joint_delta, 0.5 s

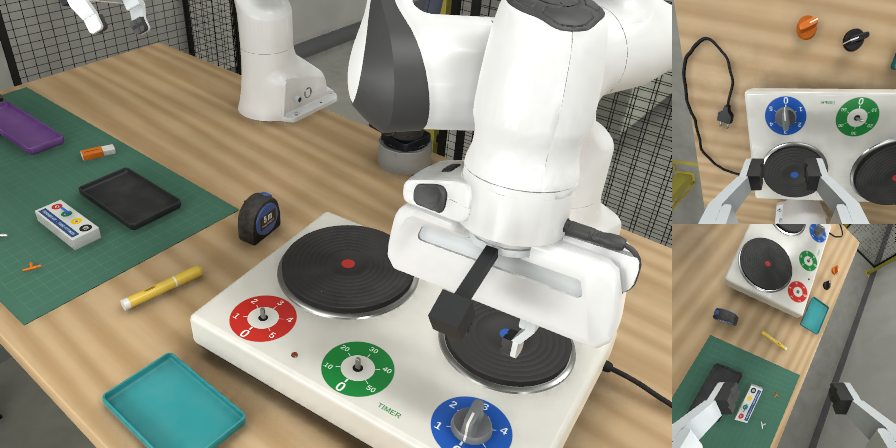R joints 1 -9 28 129 46 53 53, 489 -30 359, -5 56 -82, 78 54 32, 80. L joints 102 32 -120 159 46 38 -41, 416 520 206, 14 7 -99, 27 -96 -3, 34. Camera 791 767 622, -52 -63 -57, -78 63 0

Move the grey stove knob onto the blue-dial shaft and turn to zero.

R500499500501500499500500 L515523481502508514493500
